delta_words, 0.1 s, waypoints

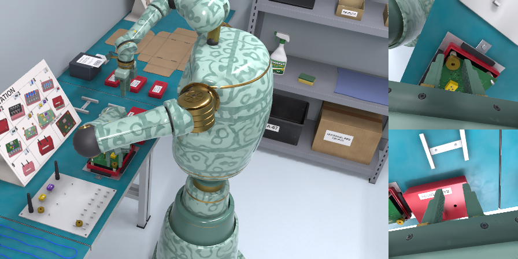R -183 1096 1646, 0 100 1, 31 -1 95, 32. L -181 1177 1283, 0 100 0, -100 0 -3, 31. Base. Camera 1226, 6 61 79, 100 -10 0

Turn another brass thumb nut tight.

R up 1 tipaway 0 L down 1 near 1 ccw 42 B500500500
